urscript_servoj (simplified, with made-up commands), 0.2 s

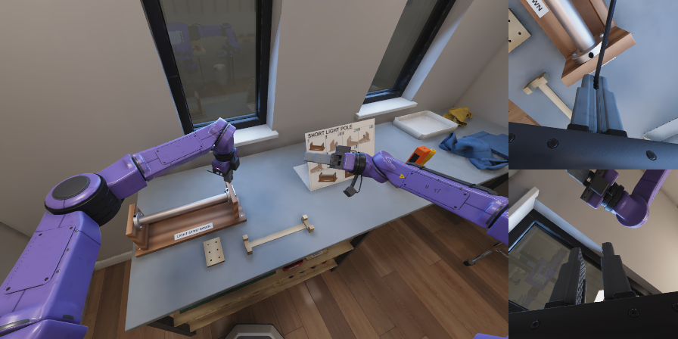R joints 101 66 66 95 27 -54 -51, 569 -171 379, 27 96 -5, -71 24 66, 22. L joints 89 24 90 74 52 106 84, 601 98 247, 8 1 -100, 91 -40 7, 3. Torso joints 842. Base. Head 0 45. Camera 132 0 761, 71 0 -71, 0 -100 0
right: servoj([1.7610, 1.1458, 1.1509, 1.6658, 0.4748, -0.9509, -0.8924])
right: rq_move(195)
left: servoj([1.5604, 0.4147, 1.5780, 1.2940, 0.9108, 1.8420, 1.4618])
left: rq_move(246)
set_torso([0.842])
set_base([0.000, 0.000, 0.0000])
set_head([0.0007, 0.7849])

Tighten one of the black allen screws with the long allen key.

right: servoj([1.7614, 1.1472, 1.1509, 1.6673, 0.4747, -0.9514, -0.8924])
left: servoj([1.5069, 0.3711, 1.5840, 1.1707, 0.9227, 1.8611, 1.5899])
left: rq_move(254)
set_base([0.000, 0.000, -0.0001])
